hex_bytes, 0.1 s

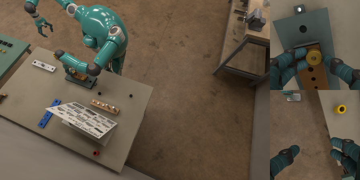R -796 915 965, -1 100 -1, -61 -1 -79, 53, tips 0 -36 145, 12 34 146, -12 34 146. L -567 1047 643, 0 100 0, 62 0 78, 26, tips 0 22 145, 12 -22 147, -12 -19 146. Base. Camera 1983, -2 92 40, 100 2 0

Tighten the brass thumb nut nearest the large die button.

80080080080080080093F800800800800800800800800800800800800800800800C1A8007FB80D80080E7FE800811800800800800
